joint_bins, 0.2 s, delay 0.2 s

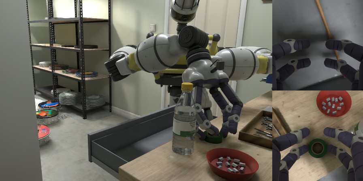R joints 86 5 -62 61 -125 81 -61, 1017 20 921, 53 20 -83, 35 -94 0, 37, tips 29 -33 232, 29 30 232, -29 41 234, -29 -41 234. L joints 92 15 -90 90 92 -91 98, 683 10 753, -1 0 -100, -92 -40 1, 38, tips 29 32 210, 29 -32 211, -29 -32 211, -29 32 211. Torso joints 450. Camera 1709 -192 1214, -97 -7 -24, -7 100 2

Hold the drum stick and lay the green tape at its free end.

131 128 131 129 129 133 128 46 128 128 128 128 128 128 128 128 128 128 128 128 129 127 129 127 128 126 55 48 128 128 128 128 128 128 128 128 128 128 128 128 123
